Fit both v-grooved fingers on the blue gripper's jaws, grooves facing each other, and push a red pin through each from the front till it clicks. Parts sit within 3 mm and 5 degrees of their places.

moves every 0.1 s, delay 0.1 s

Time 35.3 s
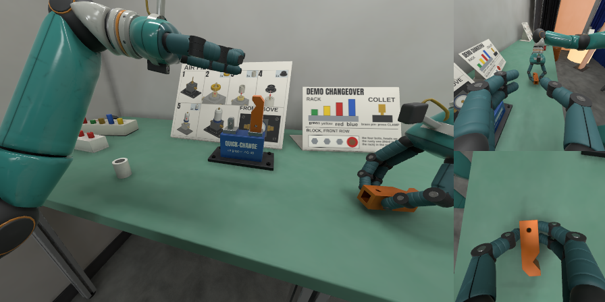C526 R567539299456590505507498600022t500480645i512519646m488519646e604496223 L505490317597521491491500400035t500527645i512475647m488474647e428536280 E530526

R471465512507491509500
R466465514508489511500
R463465515509489512500
R463466515509490513500
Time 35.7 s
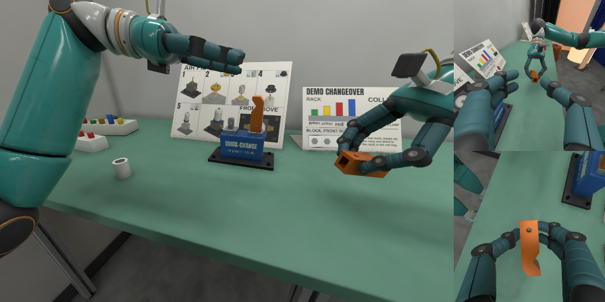C526 R553524305442581507494487599022t500480645i512519646m488519646e600494230 L505490317597521491491500400035t500527645i512475646m488474647e428536280 E530526

R463468514509490513500e487497515
R463470512509491513500e487498514
R468476509508493511500e487500511
R476483506508493508500e489501508
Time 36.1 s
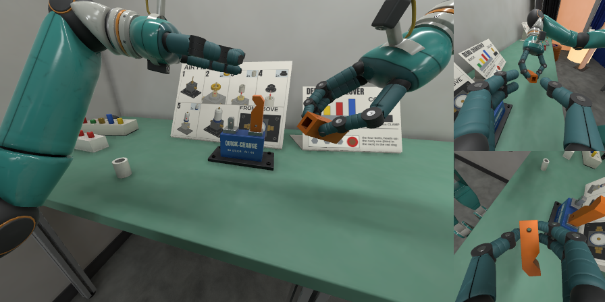C526 R537511311427568508485472595022t500480645i512519646m488519646e594493236 L505490317597521491491500400035t500527645i512475647m488474647e428536280 E530526

R488491503515487503500
R497498501524479499500
R500500500533471497500
R500500500539466496500
